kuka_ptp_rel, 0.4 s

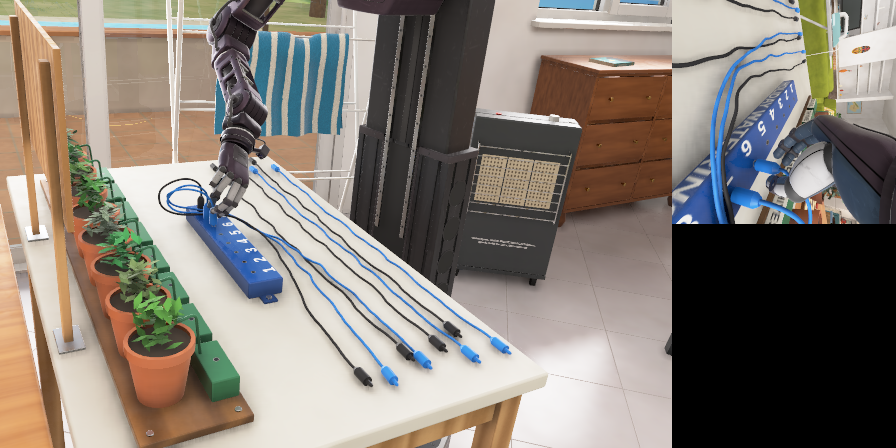R joints 19 39 -75 101 -14 -33 8, 388 -58 68, 57 -16 -81, 27 96 -1, 19, tips 12 23 104, 20 55 105, 5 55 105, -8 34 55, -18 33 50. Torso joints 842. Base. Camera 1025 857 536, -66 -63 -40, -72 69 9

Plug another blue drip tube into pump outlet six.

PTP_REL {A1 18.23, A2 2.06, A3 -16.12, A4 -2.86, A5 30.82, A6 7.61, A7 -7.72}
GRIP(19.5)
